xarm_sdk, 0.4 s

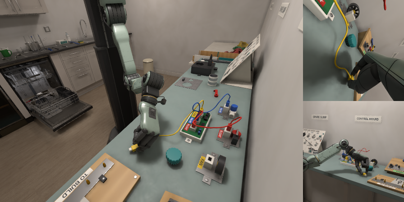R 676 -217 27, -11 -62 -78, 98 -18 1, 5, tips 20 39 148, 22 73 150, 8 53 78, -13 50 70. Base. Camera 1008 -336 459, -72 42 -56, 54 84 -6
arm.set_servo_cartesian([676.3, -217.0, 27.3, 179.1, 39.2, 78.8])
arm.set_gripper_position(36)
arm.move_thumb(19.8, 38.6, 148.4)
arm.move_index(21.7, 72.5, 150.1)
arm.move_middle(8.2, 52.6, 78.2)
arm.move_ring(-13.4, 50.0, 70.0)
base.move(0.0, 0.0, 0.0)

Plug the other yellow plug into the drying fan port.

arm.set_servo_cartesian([683.5, -209.8, 62.6, 175.5, 31.9, 73.1])
arm.set_gripper_position(0)
arm.move_thumb(21.4, 49.3, 145.4)
arm.move_index(23.1, 62.3, 146.9)
arm.move_middle(8.2, 53.6, 76.2)
arm.move_ring(-13.4, 50.7, 68.4)
